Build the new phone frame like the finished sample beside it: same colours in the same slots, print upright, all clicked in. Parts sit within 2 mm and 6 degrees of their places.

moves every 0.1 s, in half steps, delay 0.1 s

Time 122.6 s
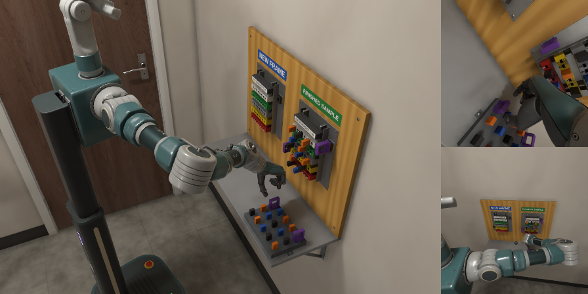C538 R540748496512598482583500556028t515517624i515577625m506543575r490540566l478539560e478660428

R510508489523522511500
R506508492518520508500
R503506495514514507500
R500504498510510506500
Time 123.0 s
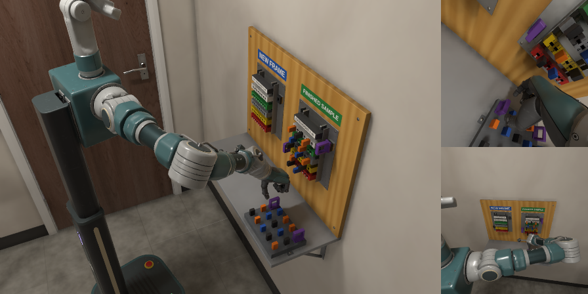C538 R542750495503600497591499542028t515517624i515577625m506543575r490540566l478539560e478657428

R500502500505506503500
R498502500502504501500
hold
hold
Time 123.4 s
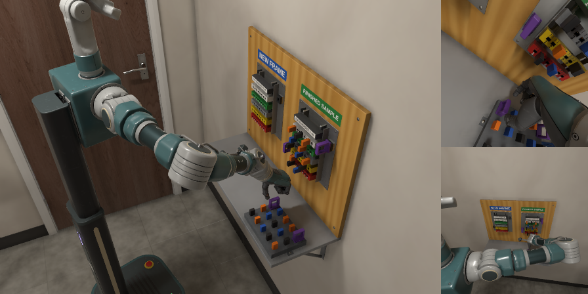C538 R542750494500600500592499539028t515517624i515577625m506543575r490540566l478539560e478657428

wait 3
R494506501
R495514503500498498500
R496518501
R496520501
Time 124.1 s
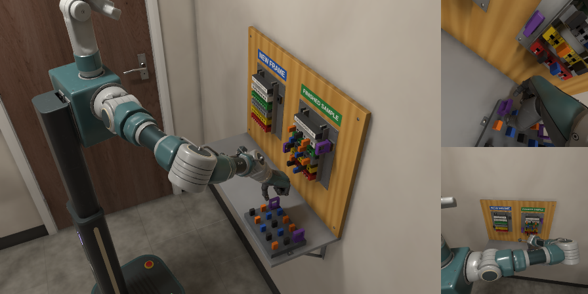C538 R542753495501600500592499539028t515517624i515577625m506543575r490540566l478539560e478660427

R496520501
R496516501
hold
hold
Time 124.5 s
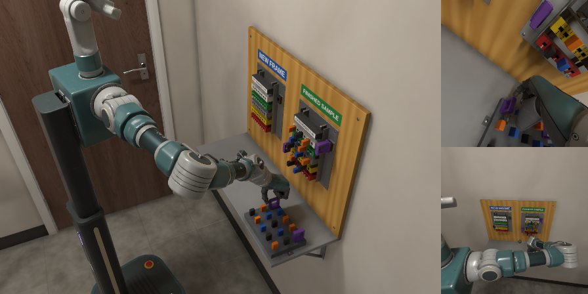C538 R542756495501600500592499539028t515517624i515577625m506543575r490540566l478539560e478665427

hold
Rt500506500i500496500
hold
Ri500496500
Rt500504500i500496500
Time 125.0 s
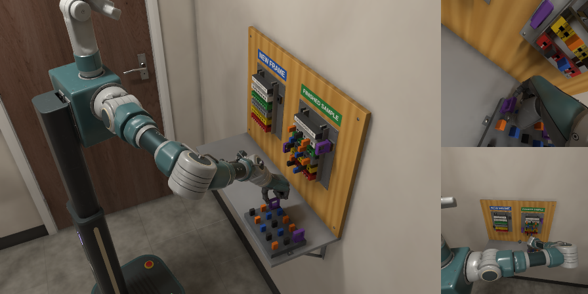C538 R542756495501600500592499539022t515522624i515574625m506543575r490540566l478539560e478665427

hold
Rm500500499
Rt501509498i501491498m500500497r500500498l501500498
Rt501516496i502485496r500500497
Rt501516496i502484497m500500497r500500497l501500497
Rt501517496i502484497m500500497r500500497
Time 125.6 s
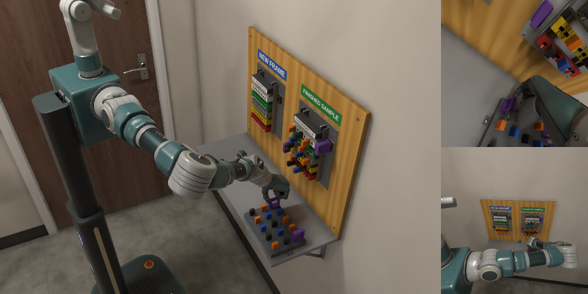C538 R542756495501600500592499539018t515524624i516572625m506543572r490540564l479539558e478664427

Rm500500497r500500497l501500497
Rm500500497r500500497
Ri501484496m500500497r500500497l500500498
R498492500m500500497r500501497l500500498
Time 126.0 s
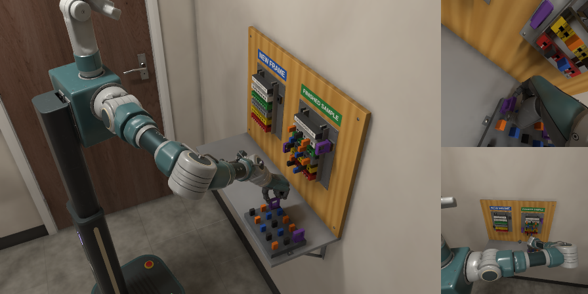C538 R542756495501600500592499539018t515524624i516572625m506543568r490540560l479539555e478664427

R498482500
R495474503501500496500m500500497r500501498l500501498
R491476506502500491500
R486482511504500483500
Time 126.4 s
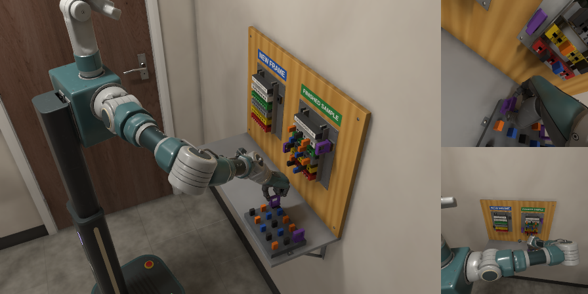C538 R542753495503600501592497539018t515524624i515572625m506543564r490541558l479540552e478661427

R478484522508500473500m500501499r499501499l500501499
R472484538511500467500
R467482551512498464500
R464480564514498464500m500501499r500502499l500501499
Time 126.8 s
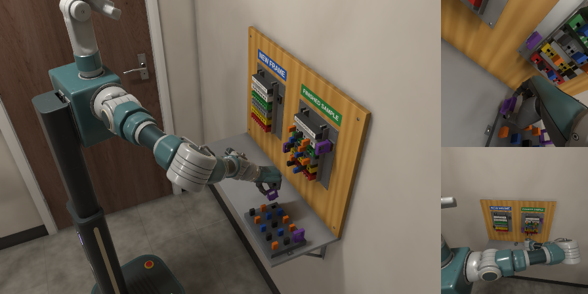C538 R538749501523597506589477539019t515524624i515572625m506544563r490542557l478541551e478658427

R460478575514498462500
R456478584514498462500
R454476591514498464500
R453476596514500464500
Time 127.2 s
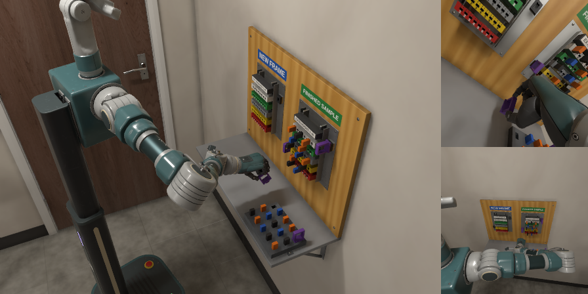C538 R531745517548586516579450536019t515524624i515572625m506545562r490543556l478542551e477674427

R451476598514500464500
R451476598514498466500
R452474600514498466500
R452474600515498468500e474604574
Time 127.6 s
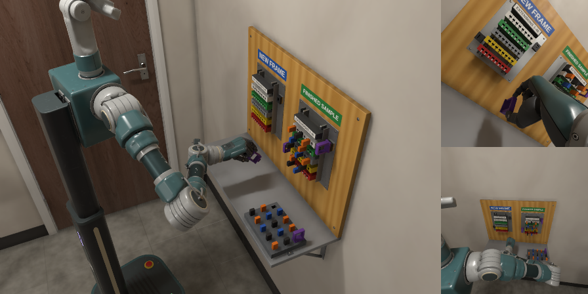C538 R522739538567570524563429530019t515524624i515572625m506545562r490543556l478542551e471703436

R454472599515498468500e478588579
R458472599514496466500e479576585
R460472600516496465500e480568589
R464470597516498465500e484556590
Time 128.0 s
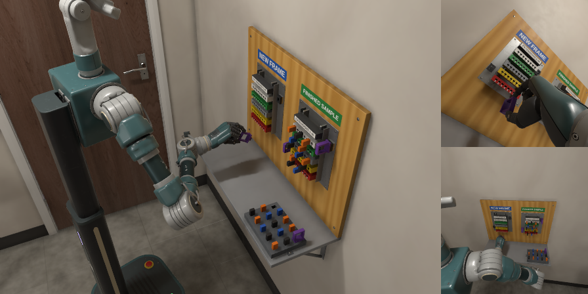C538 R513732560582549531543413522019t515524624i515572625m506545562r490543556l478542551e465724453

R470468591516498465500e492542588
R485468582518498465500
R498470570519496467500
R511476553515496470500
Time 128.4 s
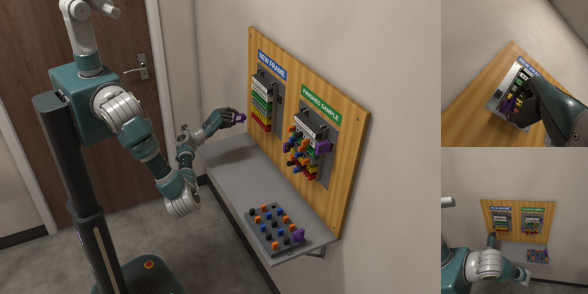C538 R509725579590522537520403511019t515524624i515572625m506545562r490543556l478542551e463734473

R521482536514498474500
R525486521511500479500
R521490511507498486500
R515494505504498491500
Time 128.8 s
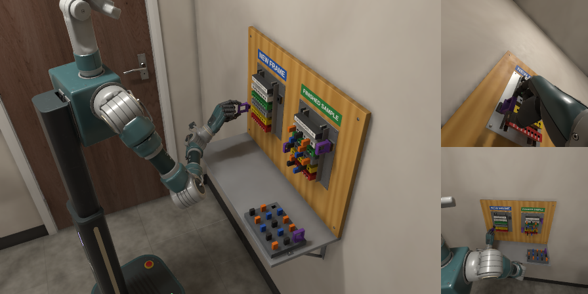C538 R514721586592502539502400502019t515524624i515572625m506545562r490543556l478542551e466735483

R511498502503500495500
R504498501
R500498500
hold
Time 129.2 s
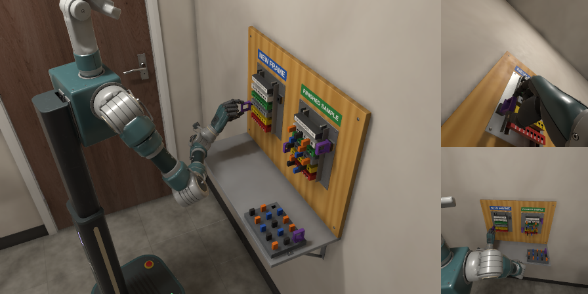C538 R517720586592499539499400500019t515524624i515572625m506545562r490543556l478542551e468734485

hold
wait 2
R500502502500500498500
R502502501500502498500
R503502503500502498500
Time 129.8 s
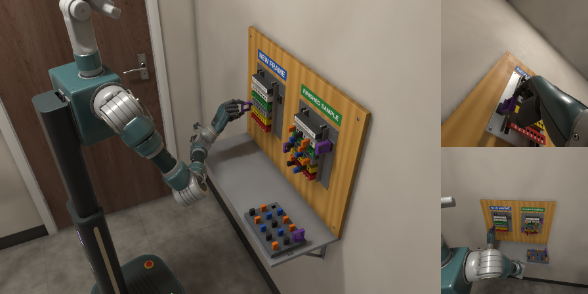C538 R517720586592498539498400500019t515524624i515572625m506545562r490543556l478542551e468734485

R503500503
R503500503
R503500503
R503498503
